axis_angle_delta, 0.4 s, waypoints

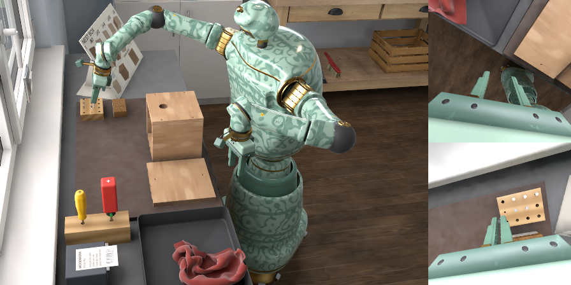R 659 -328 116, 29 -7 -96, -30 -95 -2, 6. L 420 343 186, 0 0 -100, 0 -100 0, 44. Base. Camera 1152 1381 1215, -42 -68 -59, -87 49 6

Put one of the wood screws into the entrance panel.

right position: -5.1 13.7 7.7; rotation: 0.46 0.48 0.75 0.7; gripper: 0.0
left position: 0.0 0.1 0.0; rotation: -0.68 -0.73 0.01 0.1
